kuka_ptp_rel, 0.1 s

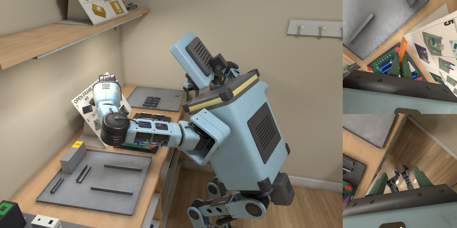R joints 128 53 -78 126 -78 101 -86, 410 -221 113, 0 0 -100, -33 -94 0, 70. L joints 144 54 -95 95 -77 101 -72, 529 327 160, 0 1 -100, 92 -40 0, 6. Torso joints 317. Base. Camera -310 963 786, 52 -70 -50, -80 -60 2

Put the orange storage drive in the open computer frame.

R: PTP_REL {A1 -0.09, A2 0.03, A3 -0.05, A4 0.04, A5 -0.08, A6 -0.07, A7 -0.01}
L: PTP_REL {A1 -0.40, A2 -3.20, A3 0.25, A4 0.00, A5 0.60, A6 -0.84, A7 -1.28}
L: GRIP(0.0)
